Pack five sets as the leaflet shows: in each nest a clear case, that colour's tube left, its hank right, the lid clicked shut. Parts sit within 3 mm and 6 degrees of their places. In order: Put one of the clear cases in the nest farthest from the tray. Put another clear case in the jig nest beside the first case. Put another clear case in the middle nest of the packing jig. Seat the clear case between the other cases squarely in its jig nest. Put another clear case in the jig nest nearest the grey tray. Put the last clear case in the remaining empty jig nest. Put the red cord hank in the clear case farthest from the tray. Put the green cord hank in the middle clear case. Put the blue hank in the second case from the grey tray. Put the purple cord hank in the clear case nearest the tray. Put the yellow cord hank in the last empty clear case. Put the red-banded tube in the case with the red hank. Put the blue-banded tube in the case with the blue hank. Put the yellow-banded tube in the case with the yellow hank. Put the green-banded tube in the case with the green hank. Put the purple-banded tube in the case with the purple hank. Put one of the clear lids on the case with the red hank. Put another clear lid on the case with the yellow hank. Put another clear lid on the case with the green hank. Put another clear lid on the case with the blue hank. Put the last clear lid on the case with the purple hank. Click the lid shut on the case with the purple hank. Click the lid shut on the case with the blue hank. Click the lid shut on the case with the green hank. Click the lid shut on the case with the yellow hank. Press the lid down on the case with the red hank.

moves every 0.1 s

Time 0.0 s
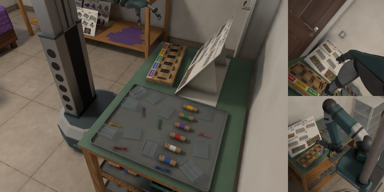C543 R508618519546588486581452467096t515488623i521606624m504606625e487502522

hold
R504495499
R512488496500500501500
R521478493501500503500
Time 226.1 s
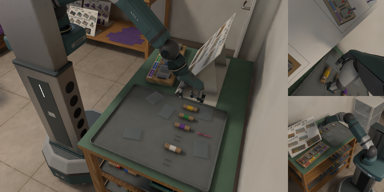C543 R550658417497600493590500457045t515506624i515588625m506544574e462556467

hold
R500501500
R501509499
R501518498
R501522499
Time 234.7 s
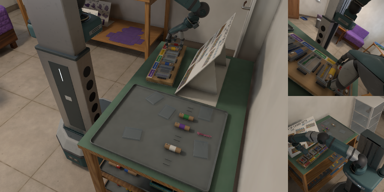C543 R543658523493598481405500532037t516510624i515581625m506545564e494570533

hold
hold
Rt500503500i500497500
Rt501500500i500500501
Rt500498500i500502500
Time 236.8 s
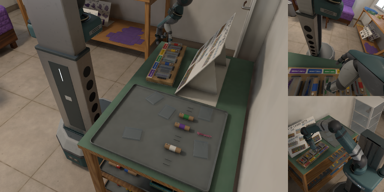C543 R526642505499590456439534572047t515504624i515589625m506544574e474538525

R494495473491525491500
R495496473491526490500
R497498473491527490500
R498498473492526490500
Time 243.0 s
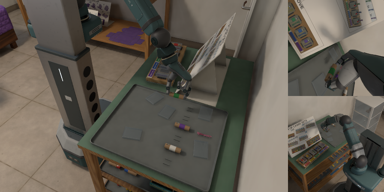C543 R534651422481594471596511473037t515510625i515581625m506544567e464549489

R481480552501477518500
R486484549501475518500t500507500m500501498
R489487546501475517500
R491490544501475516500
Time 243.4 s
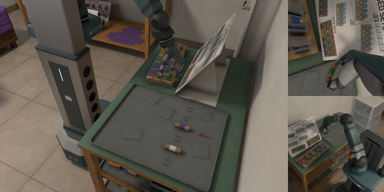C543 R528644441471588462594533506037t515511625i515581626m506545564e461537499

R493492541502474516500
R495493540502474516500
R495494539503473515500
R496494537503473514500
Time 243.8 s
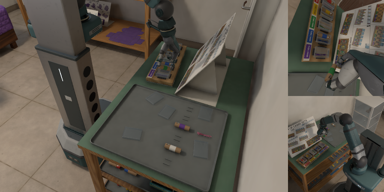C543 R526641456469583453577551539037t515511625i515581626m506545564e460533506

R496495536503473513500t499507499
R497497536503473513500
R498497535504473513500
R499497534504473512500
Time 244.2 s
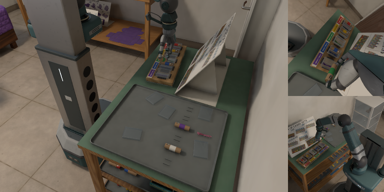C543 R525640470475580445547559565037t514511624i515581626m506545564e462531512

R499498533505473512500
R500499533505473512500
R500499532506473511500
R501499530506473511500
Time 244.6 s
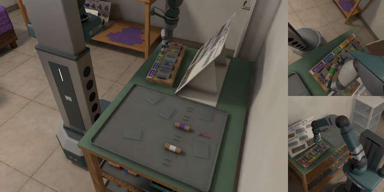C543 R525639483484581443508559581037t514511624i515581626m506545564e464532516

R501499529506473510500
R502500528507473510500
R503501529508473511500
R504502528508474511500
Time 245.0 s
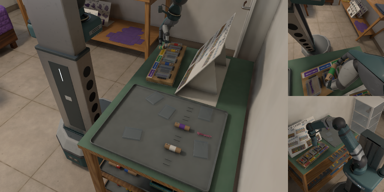C543 R526639495494585447468548582037t514511624i515581626m506545564e469534521

R505503527509474510500
R506503527509474510500
R508504527510474510500
R510505526510474510500
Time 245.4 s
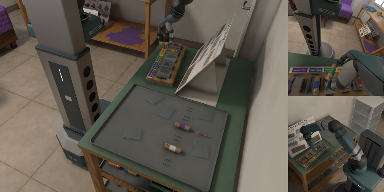C543 R529641507499591458434531569037t514511624i515581626m506545564e475539525

R512507526511475510500
R515509526512475511500
R519512525512476511500
R526516523512479510500
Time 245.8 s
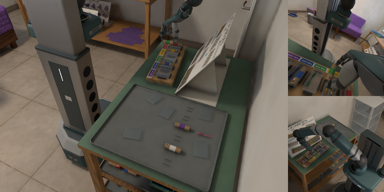C543 R536645518497596473411510545037t514511624i515581626m506545564e484550530

R530518519510483508500
R526517511507489505500
R520514505503495502500
R511507501501498500500
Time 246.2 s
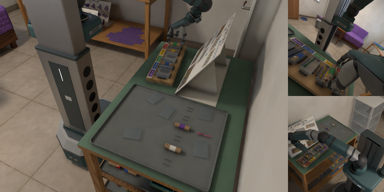C543 R546651523493598481405500532037t514511624i515581626m506545564e493568532

R504503500
hold
hold
B499500500
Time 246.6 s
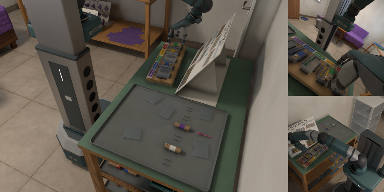C543 R546651523494598481405500532037t514511624i515581626m506545564e494570533

B490500500
B475500500
B462500500
B458500501
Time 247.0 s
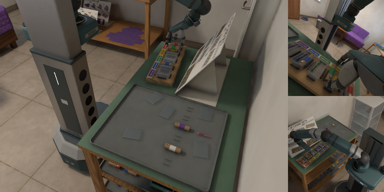C543 R541651513494598481405500532037t514511624i515581626m506545564e490570525

B465500501
B480500501
hold
hold
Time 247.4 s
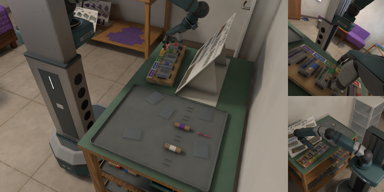C543 R538651507494598481405500532037t514511624i515581626m506545564e486569516

hold
hold
hold
hold
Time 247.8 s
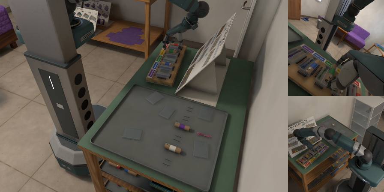C543 R538651507494598481405500532037t514511624i515581626m506545564e486570516

hold
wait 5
R499507501499501501500
R499513501498502501500
R500515501
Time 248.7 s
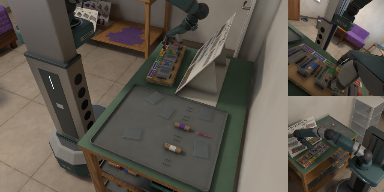C543 R538654507493598480406500533037t514511624i515581626m506545564e487571516

R500513501
R499510500
R499508500
R500505500
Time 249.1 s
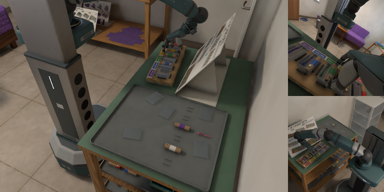C543 R538658507492598479406500534037t514511624i515581626m506545564e487574517

hold
hold
R500500500
hold
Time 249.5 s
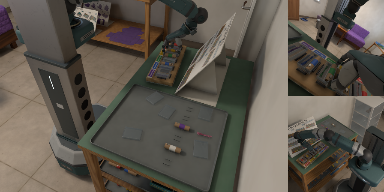C543 R538659507492598479406500534037t514511624i515581626m506545564e488574517

hold
Rt501506500
R500500500
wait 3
Rt500505500i500495500
Rt500501500i500499500
Rt500499500i500501500
Rt500497500i500503500
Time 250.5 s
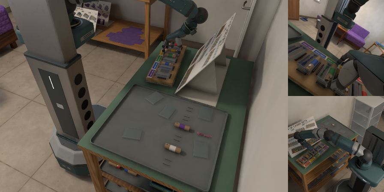C543 R538659507493598479406500534039t514509624i515583626m506545564e487574517

Rt500495500i500504500
Rt500496500
Rt500498500i500503500m500500501
Rm500499505
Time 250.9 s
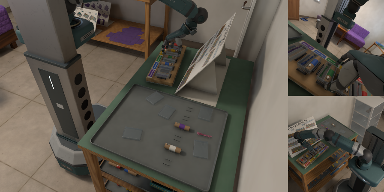C543 R538659507493598479406500534045t514506624i515587626m506545565e488574517

R500497500m500500506
R499487499m500500506
R496478496499502499500m500499505
R490476485495510496500t501501500
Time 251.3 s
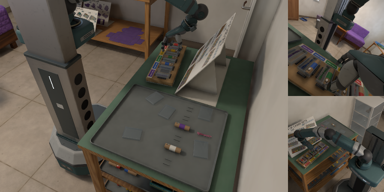C543 R537653506493597478407502536045t514506624i515587626m506544573e486570516

R484480474491517493500t501499500i501502500m500500502
R484485468488522491500i500502500m500500501
R488489468487524490500
R492493470487525490500
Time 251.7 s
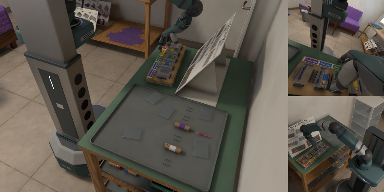C543 R531647493497593464424521561046t515505624i515589626m506543574e479555510

R494495471488525490500
R496496471489525490500
R497496470489526490500
R498497470490526490500
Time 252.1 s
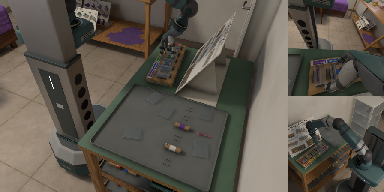C543 R530645480494587451455541579046t515505624i515589626m506543574e473548505

R498498471491526490500
R499499471491526490500
R499499470492527490500
R500499470492527490500
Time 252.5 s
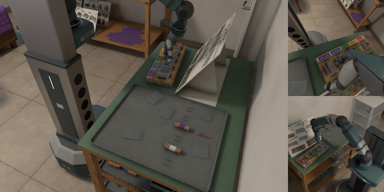C543 R529645467485582445493555583046t515505624i515589626m506543574e469545499

R500499470493527490500
R500500470494527489500
R501500469494527489500
R501500469495526489500
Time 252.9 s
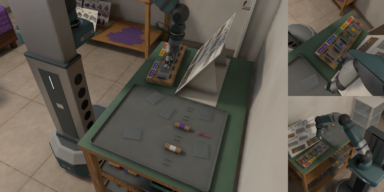C543 R529645455476580445532560573046t515505624i515589626m506543574e465543494

R501501468495526488500
R501502467496527488500
R502502467496527488500
R503502467497526487500
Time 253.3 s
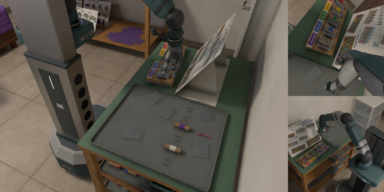C543 R529646441469582451566555550046t515505624i515589626m506543574e463542489

R502503466497526487500
R502503465498526487500
R503503464498526486500
R503504464498526485500
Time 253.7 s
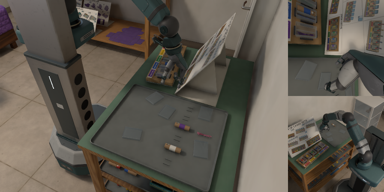C543 R531647427468586461589542519046t515505624i515589626m506543574e460544484

R503505463498525485500
R504507462499525484500
R505508460499525484500
R506510457500524483500
